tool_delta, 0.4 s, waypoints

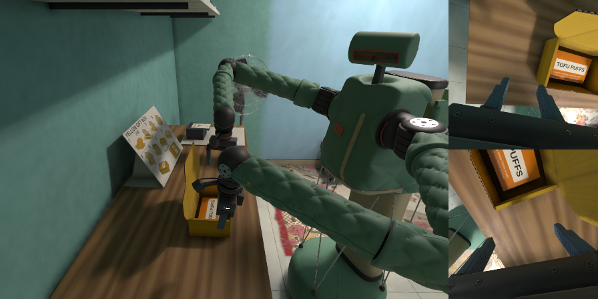R -7 545 970, -4 100 1, -99 -4 17, 107. L -7 518 600, -16 97 18, 6 -17 98, 50. Base. Camera 689, 0 44 90, 100 0 0

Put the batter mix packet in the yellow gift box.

R376525498501499528495 L500501500
